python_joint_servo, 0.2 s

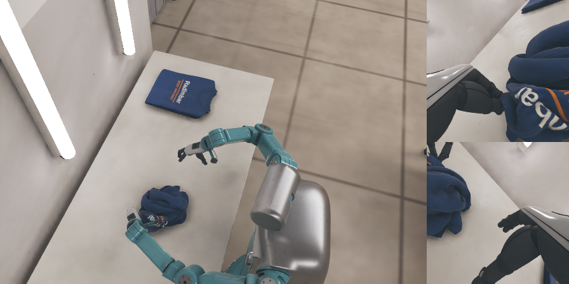R joints 33 57 -9 130 50 -93 37, 465 -326 160, 0 0 -100, 100 0 0, 96, tips 15 -12 123, 21 106 124, 4 106 125. L joints 75 1 -58 44 71 -54 -11, 648 -37 59, -11 -20 -97, -73 69 -6, 0, tips 15 -46 125, 23 -51 126, 5 -43 124. Torso joints 260. Base. Camera 270 615 1726, 6 -56 -83, -98 -17 4
right.servo_j([0.568, 1.001, -0.156, 2.268, 0.881, -1.626, 0.650])
right.gripper.move(0.096)
right.move_thumb(0.015, -0.012, 0.123)
right.move_index(0.021, 0.106, 0.124)
right.move_middle(0.004, 0.106, 0.125)
left.servo_j([1.315, 0.024, -1.005, 0.761, 1.234, -0.946, -0.196])
left.gripper.move(0.000)
left.move_thumb(0.015, -0.046, 0.125)
left.move_index(0.023, -0.051, 0.126)
left.move_middle(0.005, -0.043, 0.124)
torso.move(0.260)
base.move(0.000, 0.000, 0.000)

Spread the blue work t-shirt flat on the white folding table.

right.servo_j([0.564, 1.001, -0.157, 2.267, 0.877, -1.623, 0.650])
left.servo_j([1.313, 0.087, -1.021, 0.924, 1.184, -0.960, -0.078])
left.move_thumb(0.020, -0.083, 0.104)
left.move_index(0.018, -0.023, 0.111)
left.move_middle(0.005, -0.034, 0.118)
torso.move(0.261)
